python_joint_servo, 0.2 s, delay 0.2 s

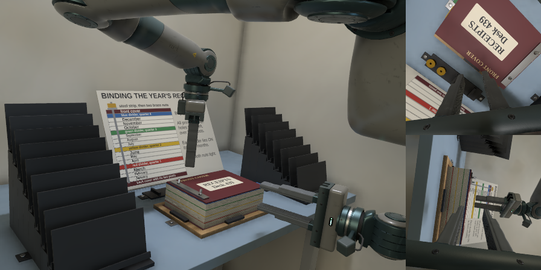R joints -29 16 -49 122 -100 -28 -3, 336 25 94, 93 37 -1, 1 0 100, 40. L joints 88 25 -107 103 -96 73 -44, 568 82 117, 0 0 -100, -84 55 0, 38. Torso joints 743. Base. Camera -177 580 383, 80 -57 -21, -56 -82 10
right.servo_j([-0.514, 0.280, -0.861, 2.128, -1.746, -0.488, -0.044])
right.gripper.move(0.040)
left.servo_j([1.544, 0.431, -1.868, 1.791, -1.667, 1.279, -0.770])
left.gripper.move(0.038)
torso.move(0.743)
base.move(0.000, 0.000, 0.000)

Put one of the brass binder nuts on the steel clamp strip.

right.servo_j([-0.513, 0.281, -0.862, 2.124, -1.753, -0.490, -0.036])
left.servo_j([1.537, 0.352, -1.859, 1.631, -1.628, 1.274, -0.525])
torso.move(0.744)
